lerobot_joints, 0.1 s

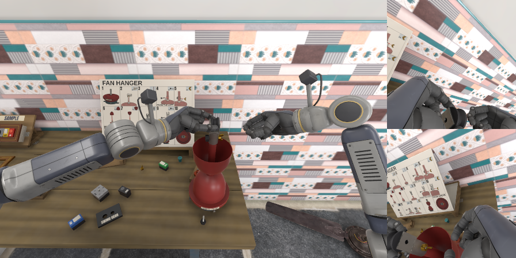R joints 47 63 -40 93 83 -86 62, 530 -147 1069, -12 86 -49, 95 -4 -30, 6, tips 17 32 107, 18 63 108, 7 43 74, -10 40 66, -22 39 59. L joints 41 84 -82 104 60 -22 107, 529 -54 1104, 0 -97 -24, -100 0 -1, 13, tips 15 -27 124, 15 -66 125, 7 -44 66, -10 -42 59, -21 -41 54. Torso joints 504. Base. Head 0 36. Camera 121 0 1381, 81 0 -59, 0 -100 0
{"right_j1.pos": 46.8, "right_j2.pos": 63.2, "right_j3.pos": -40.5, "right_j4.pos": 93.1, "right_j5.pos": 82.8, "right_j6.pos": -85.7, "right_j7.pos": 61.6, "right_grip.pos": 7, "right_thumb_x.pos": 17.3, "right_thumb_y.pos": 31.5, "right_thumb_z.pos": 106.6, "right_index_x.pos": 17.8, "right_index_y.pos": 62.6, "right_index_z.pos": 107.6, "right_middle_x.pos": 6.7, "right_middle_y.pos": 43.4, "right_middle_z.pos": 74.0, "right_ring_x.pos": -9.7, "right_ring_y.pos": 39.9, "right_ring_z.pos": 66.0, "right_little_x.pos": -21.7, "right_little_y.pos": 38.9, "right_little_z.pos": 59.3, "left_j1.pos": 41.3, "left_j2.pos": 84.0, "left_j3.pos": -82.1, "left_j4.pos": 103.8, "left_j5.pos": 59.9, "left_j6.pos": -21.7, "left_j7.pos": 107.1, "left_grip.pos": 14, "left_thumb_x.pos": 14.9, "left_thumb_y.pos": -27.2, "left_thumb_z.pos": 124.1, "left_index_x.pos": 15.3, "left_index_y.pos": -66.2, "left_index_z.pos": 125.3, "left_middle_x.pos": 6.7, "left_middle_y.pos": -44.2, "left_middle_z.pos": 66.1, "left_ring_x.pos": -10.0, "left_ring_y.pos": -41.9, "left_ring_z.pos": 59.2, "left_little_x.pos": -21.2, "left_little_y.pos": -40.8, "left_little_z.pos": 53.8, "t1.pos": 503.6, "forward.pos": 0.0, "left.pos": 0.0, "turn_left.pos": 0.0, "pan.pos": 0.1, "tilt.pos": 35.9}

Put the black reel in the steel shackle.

{"right_j1.pos": 46.8, "right_j2.pos": 63.2, "right_j3.pos": -40.5, "right_j4.pos": 93.1, "right_j5.pos": 82.8, "right_j6.pos": -85.7, "right_j7.pos": 61.6, "right_grip.pos": 7, "right_thumb_x.pos": 17.4, "right_thumb_y.pos": 31.6, "right_thumb_z.pos": 106.6, "right_index_x.pos": 18.2, "right_index_y.pos": 62.3, "right_index_z.pos": 107.2, "right_middle_x.pos": 6.6, "right_middle_y.pos": 43.5, "right_middle_z.pos": 74.2, "right_ring_x.pos": -9.7, "right_ring_y.pos": 39.7, "right_ring_z.pos": 66.0, "right_little_x.pos": -21.5, "right_little_y.pos": 38.9, "right_little_z.pos": 59.3, "left_j1.pos": 41.3, "left_j2.pos": 82.6, "left_j3.pos": -82.6, "left_j4.pos": 103.8, "left_j5.pos": 58.6, "left_j6.pos": -21.5, "left_j7.pos": 106.8, "left_grip.pos": 0, "left_thumb_x.pos": 15.6, "left_thumb_y.pos": -32.4, "left_thumb_z.pos": 123.1, "left_index_x.pos": 15.9, "left_index_y.pos": -60.9, "left_index_z.pos": 124.2, "left_middle_x.pos": 6.7, "left_middle_y.pos": -44.3, "left_middle_z.pos": 66.3, "left_ring_x.pos": -10.1, "left_ring_y.pos": -41.8, "left_ring_z.pos": 59.0, "left_little_x.pos": -20.7, "left_little_y.pos": -40.9, "left_little_z.pos": 54.0, "t1.pos": 503.7, "forward.pos": 0.0, "left.pos": -0.2, "turn_left.pos": 0.0, "pan.pos": 0.1, "tilt.pos": 36.0}
